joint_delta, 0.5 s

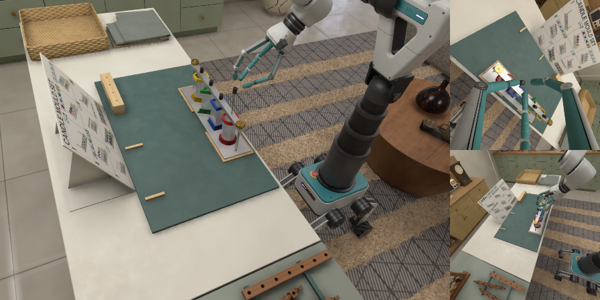R joints 131 25 -126 110 -99 65 -26, 587 -83 1056, 57 -13 -82, 25 -91 32, 29, tips 0 -20 200, 18 11 199, -18 10 200. Torso joints 357. Base. Camera 1068 647 1664, -37 -58 -73, -89 44 10

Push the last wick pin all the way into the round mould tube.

R429535541321729553220501t500500500i500500500m500500500 B500500500
